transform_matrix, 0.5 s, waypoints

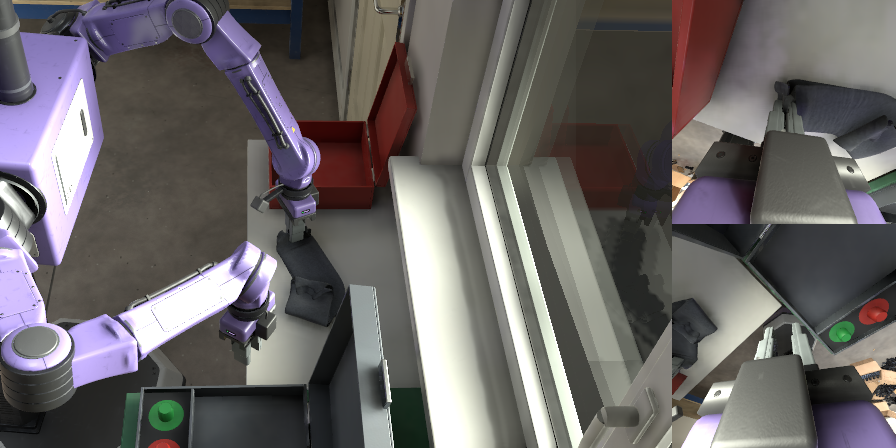R 463 -264 151, 0 0 -100, -44 -90 0, 24. L 515 117 25, 2 -5 -100, 49 -87 5, 7. Base. Camera 568 -1078 1384, 2 67 -74, 100 5 7
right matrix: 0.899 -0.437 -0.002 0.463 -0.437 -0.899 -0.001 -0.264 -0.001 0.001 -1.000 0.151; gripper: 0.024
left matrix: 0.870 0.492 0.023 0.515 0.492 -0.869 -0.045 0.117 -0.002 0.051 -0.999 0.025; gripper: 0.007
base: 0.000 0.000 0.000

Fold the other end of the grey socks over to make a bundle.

right matrix: 0.899 -0.437 -0.001 0.463 -0.437 -0.899 -0.001 -0.264 -0.001 0.001 -1.000 0.151
left matrix: 0.871 0.491 0.023 0.517 0.492 -0.870 -0.046 0.113 -0.002 0.051 -0.999 0.035; gripper: 0.000
